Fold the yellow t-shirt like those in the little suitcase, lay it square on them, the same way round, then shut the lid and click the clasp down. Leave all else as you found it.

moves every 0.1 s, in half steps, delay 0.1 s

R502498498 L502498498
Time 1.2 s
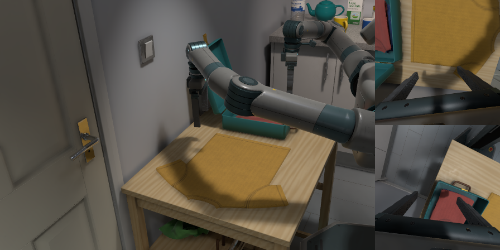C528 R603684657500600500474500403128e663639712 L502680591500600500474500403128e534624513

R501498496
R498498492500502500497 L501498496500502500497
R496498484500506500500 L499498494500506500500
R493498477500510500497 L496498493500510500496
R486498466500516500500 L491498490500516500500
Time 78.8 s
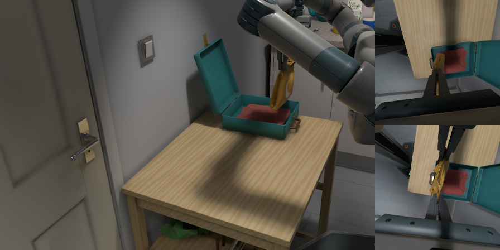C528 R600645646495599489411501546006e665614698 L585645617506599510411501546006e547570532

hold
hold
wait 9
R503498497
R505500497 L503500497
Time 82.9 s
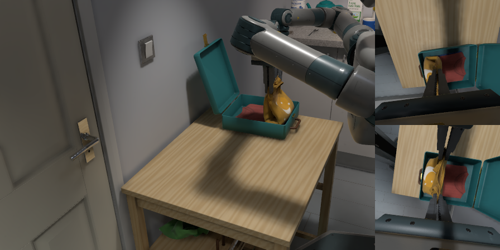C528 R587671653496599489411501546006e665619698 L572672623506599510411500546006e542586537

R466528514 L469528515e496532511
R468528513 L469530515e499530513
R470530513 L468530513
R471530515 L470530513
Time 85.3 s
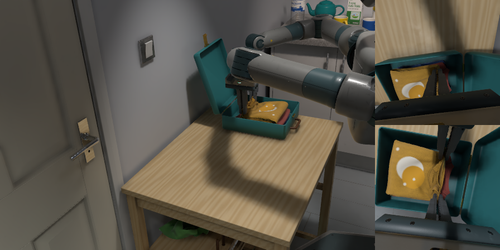C528 R563700665495599489411501546006e647626698 L548699636506599511411500546007e542611546

L500500498
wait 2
R500502500503500503500 L500502500503500503500
R498506500504500507500 L498506500504500507500
R496508501506500509500 L494510501507500511500
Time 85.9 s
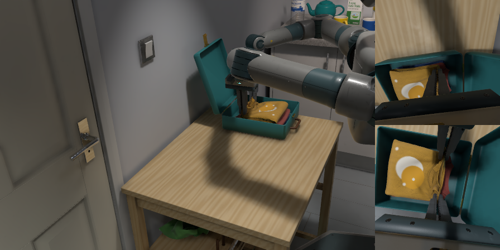C528 R562700665494599489411500546006e647626698 L548700636505599511411500546007e542612546

R495510503507500511510 L492512502507500511506
R492510502505500511506 L491512504507500511500
R491510504504500509505 L490512502504500509507
R490508502504500509500 L491510504504500509500
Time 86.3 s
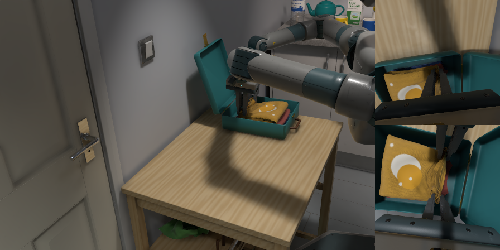C528 R561702666488599492412493546016e649627698 L546702637500599514411493546017e542611545

R489506505504500509503 L491506504504500509500
R487506505504500507500 L487506505504500507500
R483506506504500507500 L485506506504500507500
R481508508504500507500 L481508508504500507500
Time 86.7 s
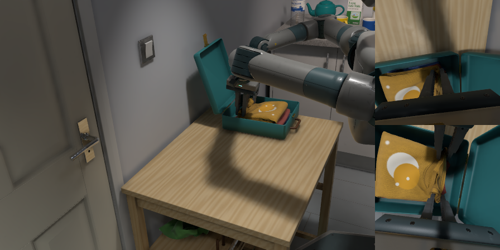C528 R560702667484599494412489546019e650627698 L545702638496599516412489546018e542610546

R479508509 L479508509504500507500
R477508509504500507500 L476508510504500507500e501522506
R476508510 L474510510e500526502
R476508510503500505500 L472510511503500505500e501526506
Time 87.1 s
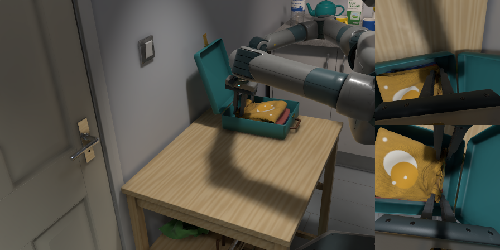C528 R557703668481598496412485546019e649627698 L543703639493598518412485546018e542611546

R477506509 L474510510e504522507
R479504509e485500499 L475508508e504518509
R483498508500500502497 L479506507e504516507
R487492505500500502490 L483498506
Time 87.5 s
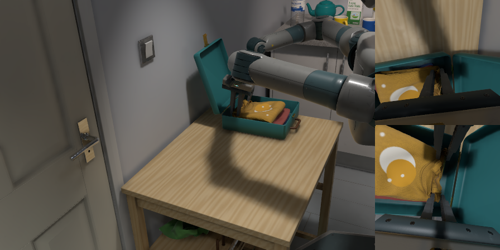C528 R554703670480598496412484546019e647628698 L540703641492598518412485546018e542614546

R494482501 L490488502
R502468498502500502510 L498476498
R509458494 L507462494
R516452490 L514454491500500502503
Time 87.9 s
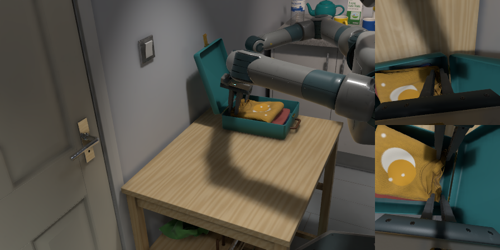C528 R552701671480598497413483546019e647627698 L538701642492598519413484546017e542614546

R520450487500500500500 L520450487
R524454486 L524454486
R522460487 L524460486500500500497
R520470487 L520470487
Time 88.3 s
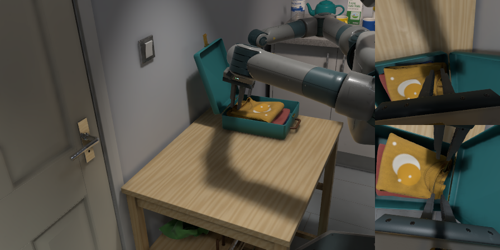C528 R555693669479598497413483546019e649625698 L540693640491598519413483546020e541608544

R516478490 L516478490
L511486493
Le505494505
R503496497
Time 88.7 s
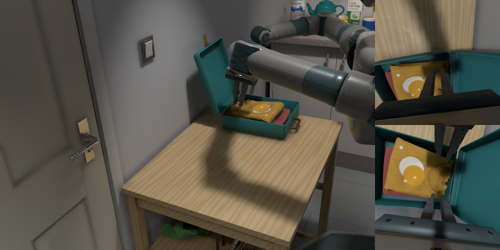C528 R558690668479598497413483546019e651624698 L543690639491598519413483546017e541605543

hold
L501498496500500500503
hold
hold
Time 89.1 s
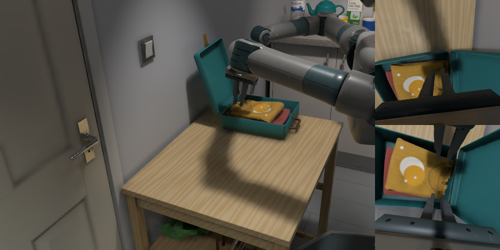C528 R558690668480598497413483546019e652624698 L543690639491598519413483546020e541604543

hold
B499500500
B490500500
B475500500
B461500500
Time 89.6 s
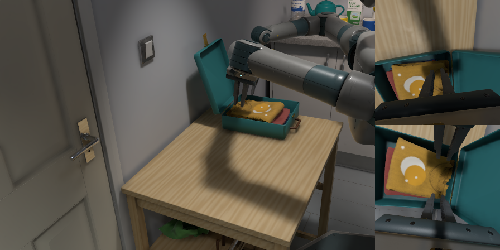C528 R560691667480598497412484546019e653624698 L545691638492598518412484546020e543604543

B455500499
B457500499
B469500500
B486500500
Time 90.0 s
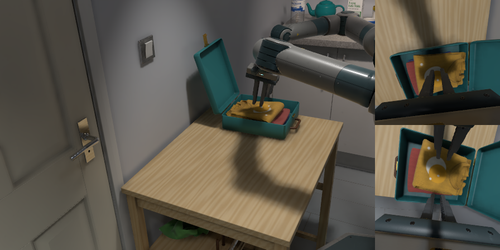C528 R580689662479598497413483546019e671624693 L565689633490598519413483546020e560604538

L490506500
hold
hold
hold
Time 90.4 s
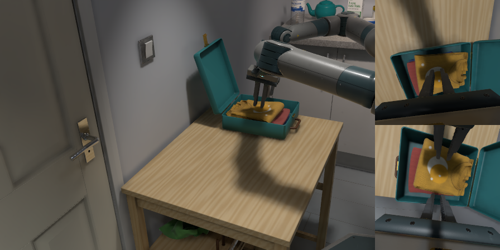C528 R579691662480598497413484546019e673624692 L564691633491598518413484546020e563605538

hold
hold
hold
hold
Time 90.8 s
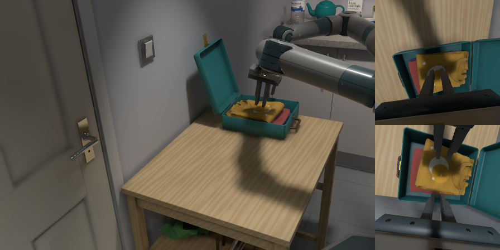C528 R581690662480598497413483546019e674624692 L566690633491598519413483546020e563604538

hold
hold
R505498493500500500503 L505498493
R508498488500502502507 L508498488500502502506
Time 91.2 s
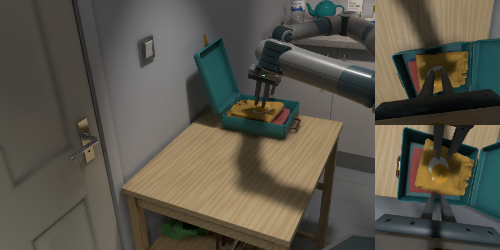C528 R580690662480598497413483546019e674624693 L565690633491598519413483546020e563604538

R513500476 L512500479502504502500
R519498467501504504506 L516500472502506502510
R524498460501506504500 L519500467503506503500
R525498457501506504505 L521500465503506503505
